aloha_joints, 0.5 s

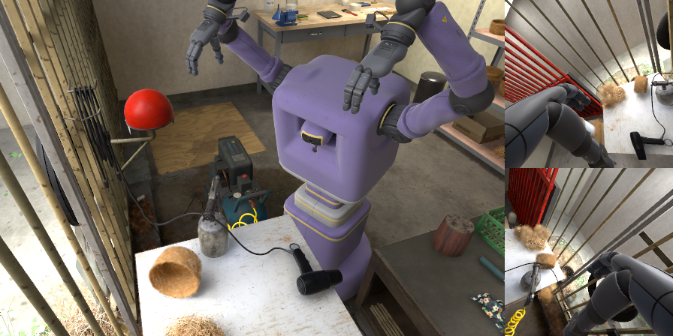R joints 149 27 -89 71 97 -98 44, 550 -176 558, 0 0 -100, 100 0 0, 83, tips 17 -11 104, 26 92 107, 7 92 107. L joints 158 39 -92 72 100 -104 36, 499 282 599, 0 -1 -100, -100 -3 0, 83, tips 17 11 104, 26 -92 107, 7 -92 107. Torso joints 223. Camera 1132 566 923, -56 -54 -62, -70 72 0
[2.760, 0.684, -1.610, 1.263, 1.752, -1.817, 0.624, 1.00, 0.017, 0.011, 0.104, 0.026, -0.092, 0.107, 0.007, -0.092, 0.107, 2.599, 0.475, -1.551, 1.240, 1.686, -1.715, 0.776, 1.00, 0.017, -0.011, 0.104, 0.026, 0.092, 0.107, 0.007, 0.092, 0.107, 0.223]

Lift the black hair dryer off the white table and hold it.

[2.689, 0.897, -1.723, 1.751, 1.618, -1.704, 1.143, 1.00, 0.017, 0.011, 0.104, 0.026, -0.092, 0.107, 0.007, -0.092, 0.107, 2.598, 0.475, -1.551, 1.240, 1.686, -1.715, 0.776, 1.00, 0.017, -0.011, 0.104, 0.026, 0.092, 0.107, 0.007, 0.092, 0.107, 0.224]
